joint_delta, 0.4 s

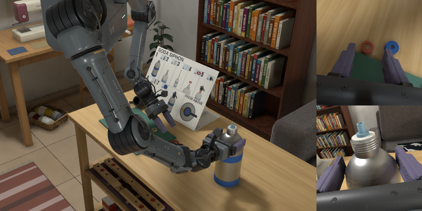R joints 27 16 -85 58 23 27 -136, 481 79 982, 52 85 -7, 85 -52 0, 91. L joints 5 57 -100 85 45 -2 -128, 208 303 850, 63 -37 -68, -50 -86 0, 50. Torso joints 677. Base. Camera 438 -1180 1847, -16 85 -51, 98 18 0

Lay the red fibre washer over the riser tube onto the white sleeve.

R501502500504500498500490 L514485488480498497512500 T499
